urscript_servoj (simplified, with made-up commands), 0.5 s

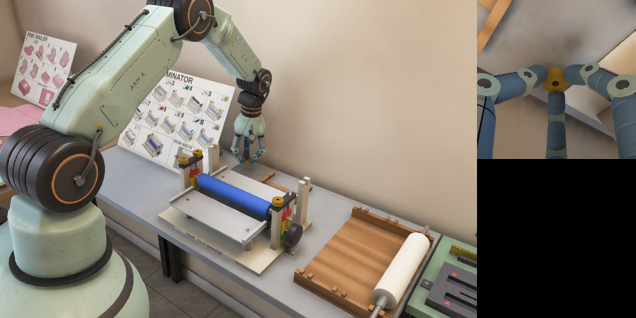R joints -5 46 80 6 46 -101, 575 77 56, 1 9 -100, -20 98 9, 19, tips 0 -18 146, 15 8 146, -15 9 147. Torso joints 279. Base. Camera -254 -571 644, 67 55 -49, 63 -77 0
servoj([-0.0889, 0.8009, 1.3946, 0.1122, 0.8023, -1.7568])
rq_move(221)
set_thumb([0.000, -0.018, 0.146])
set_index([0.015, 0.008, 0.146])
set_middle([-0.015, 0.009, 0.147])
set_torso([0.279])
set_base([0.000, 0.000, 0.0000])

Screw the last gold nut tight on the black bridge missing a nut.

servoj([0.0658, 0.5419, 1.6456, 0.1303, 0.8411, -2.0951])
rq_move(247)
set_thumb([0.000, -0.011, 0.143])
set_index([0.004, 0.003, 0.141])
set_middle([-0.003, 0.002, 0.140])
